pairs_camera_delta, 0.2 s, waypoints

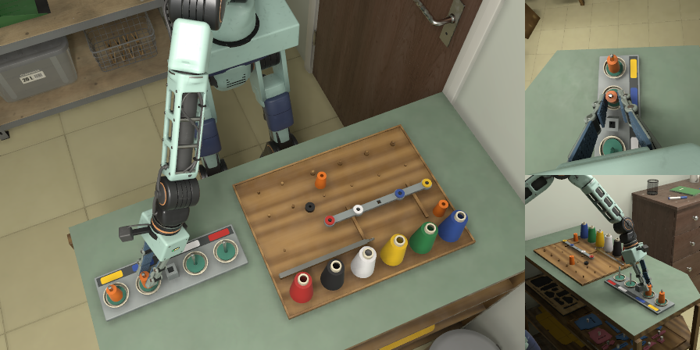R -258 222 1201, -34 68 65, -62 -68 39, 24. Base. Camera 1221, -2 -48 -87

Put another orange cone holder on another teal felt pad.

position x=+0 y=+1 z=+0 rotation rx=+0.1 ry=+0.1 rz=+0.0 grip=-5 | base forward=+0 left=+0 turn_left=+0.0
